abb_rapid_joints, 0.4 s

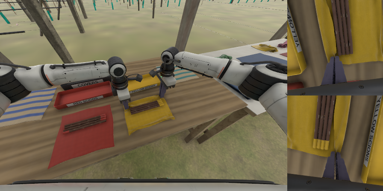R joints 84 21 -91 70 -94 85 -60, 553 -114 15, 0 0 -100, 94 34 0, 5. L joints 85 28 -93 95 85 -84 -3, 465 100 15, 1 0 -100, -94 -34 0, 3. Torso joints 356. Base. Head 0 49. Camera 148 0 472, 66 0 -75, 0 -100 0
T_ROB_R: MoveAbsJ [83.9,20.5,-90.7,70.5,-94.4,85.2,-59.6], vmax, fine, tool0;
T_ROB_R: g_MoveTo 4.9;
T_ROB_L: MoveAbsJ [84.8,28.0,-93.4,95.3,84.6,-84.4,-2.7], vmax, fine, tool0;
T_ROB_L: g_MoveTo 2.6;
Set_torso [356.0];
Set_base [0.0,0.0,0.0];
Set_head [0.0,48.8];

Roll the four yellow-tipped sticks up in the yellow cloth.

T_ROB_R: MoveAbsJ [83.8,20.8,-90.7,70.9,-94.4,85.2,-59.4], vmax, fine, tool0;
T_ROB_R: g_MoveTo 6.1;
T_ROB_L: MoveAbsJ [84.8,28.0,-93.4,95.9,84.5,-84.4,-2.1], vmax, fine, tool0;
T_ROB_L: g_MoveTo 0.0;
Set_base [0.1,0.1,0.0];
Set_head [0.1,48.8];
